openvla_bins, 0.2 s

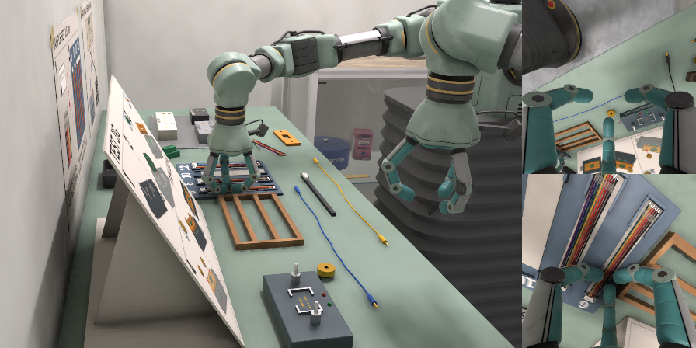R -67 35 1166, -4 93 37, 23 37 -90, 16, tips 0 -18 132, 13 8 131, -13 8 131. L 242 40 800, -4 94 35, 27 34 -90, 49, tips 0 32 133, 28 -16 133, -28 -17 134. Base. Camera 446, 3 -94 -35

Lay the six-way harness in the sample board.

128 128 128 128 128 128 2 128 128 128 128 128 128 128 128 128 128 128 128 128 128 128 88 128 128 128 128 128 128 128 128 128 128 128 128
